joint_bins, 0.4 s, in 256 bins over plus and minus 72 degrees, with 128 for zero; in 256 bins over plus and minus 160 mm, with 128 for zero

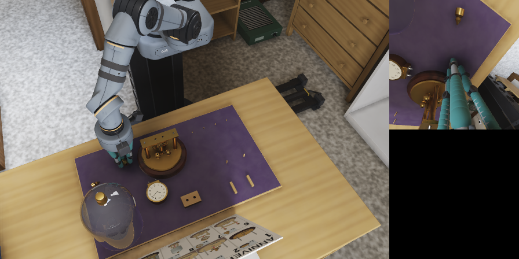R joints -9 60 42 96 -14 48 -40, 463 -297 32, 0 -2 -100, -40 -92 2, 22. Torso joints 730. Base. Camera 1005 -293 975, -49 23 -84, 41 91 0

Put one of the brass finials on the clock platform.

127 127 104 135 123 135 107 35 128 128 128 128
